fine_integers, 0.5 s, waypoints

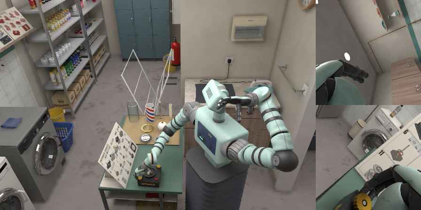R 441 -224 935, 0 1 -100, 88 -47 -1, 22, tips 11 21 104, 20 55 105, 5 56 105. L 155 257 1711, 81 55 -21, -58 69 -44, 81, tips 13 10 103, 18 -89 104, 3 -90 105. Base. Camera 736 892 2340, -32 -76 -57, -90 42 -6
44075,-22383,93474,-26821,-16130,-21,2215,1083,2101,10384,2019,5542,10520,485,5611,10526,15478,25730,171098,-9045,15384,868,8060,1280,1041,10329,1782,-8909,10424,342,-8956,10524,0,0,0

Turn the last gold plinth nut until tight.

43893,-22438,93497,-31358,-1958,-28,415,1797,3797,9971,1842,4624,10248,469,4766,10221,15339,25741,171105,-9033,15385,874,8060,1271,1030,10332,1784,-8903,10426,341,-8952,10525,-10,-6,0
